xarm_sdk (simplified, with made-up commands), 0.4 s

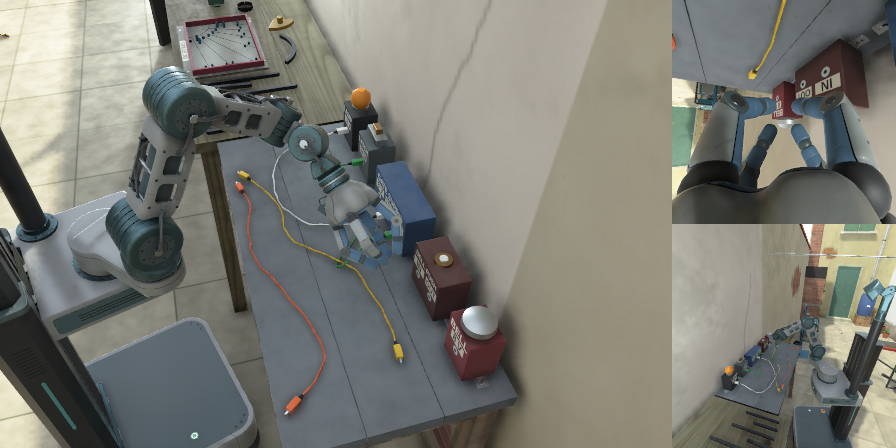R 517 -380 137, 19 -75 -63, 79 -26 55, 35, tips 0 -27 158, 27 0 157, 0 27 158, -27 0 157. Camera 48 -985 990, 36 60 -71, 86 -52 0
arm.set_servo_cartesian([517.2, -380.5, 137.5, 138.8, 33.1, 46.2])
arm.set_gripper_position(188)
arm.move_thumb(0.0, -27.2, 157.6)
arm.move_index(27.3, 0.0, 157.5)
arm.move_middle(0.0, 27.3, 157.6)
arm.move_ring(-27.2, 0.0, 157.4)

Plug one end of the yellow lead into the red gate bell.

arm.set_servo_cartesian([504.5, -407.9, 138.3, 138.7, 33.5, 28.2])
arm.set_gripper_position(189)
arm.move_thumb(0.0, -27.6, 157.8)
arm.move_index(27.7, 0.0, 157.6)
arm.move_middle(0.0, 27.6, 157.8)
arm.move_ring(-27.6, 0.0, 157.5)
